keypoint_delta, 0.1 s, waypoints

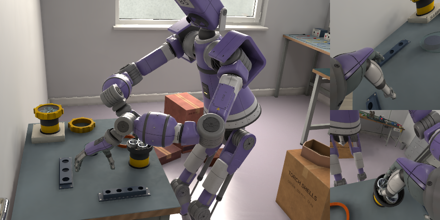R -51 689 1276, 11 97 23, 91 0 -41, 21, tips 15 21 124, 15 70 126, 7 43 69, -10 41 61. L -215 733 1121, -3 100 5, 100 3 6, 96, tips 15 15 121, 21 -108 123, 4 -109 124, -13 -109 120. Base. Camera 794, 2 40 92, 100 -6 0

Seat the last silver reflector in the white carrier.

R500501499514499495488499505t500506499i500494499m500500500r500500500 L501499500499501502499501502t500500500i500500500m500500499r500500500 B500500500
